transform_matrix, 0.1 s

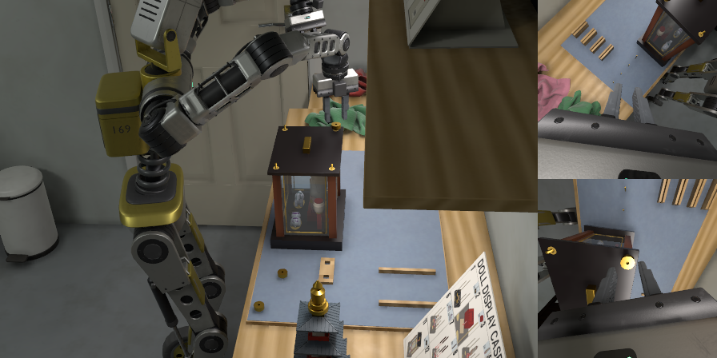R 484 9 298, 0 0 -100, 99 14 0, 36. L 464 301 355, 15 -47 -87, -95 -30 0, 20. Base. Camera 217 -1663 1186, 4 84 -54, 99 -8 -6
right matrix: -0.142 0.990 0.000 0.484 0.990 0.142 -0.002 0.009 -0.002 0.000 -1.000 0.298; gripper: 0.036
left matrix: 0.260 -0.953 0.153 0.464 -0.827 -0.302 -0.475 0.301 0.499 -0.003 -0.867 0.355; gripper: 0.020
base: 0.000 0.000 0.000

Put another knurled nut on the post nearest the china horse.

right matrix: -0.227 0.974 0.002 0.477 0.974 0.227 0.007 -0.016 0.006 0.003 -1.000 0.326; gripper: 0.039
left matrix: 0.260 -0.953 0.153 0.464 -0.827 -0.302 -0.474 0.301 0.498 -0.003 -0.867 0.356
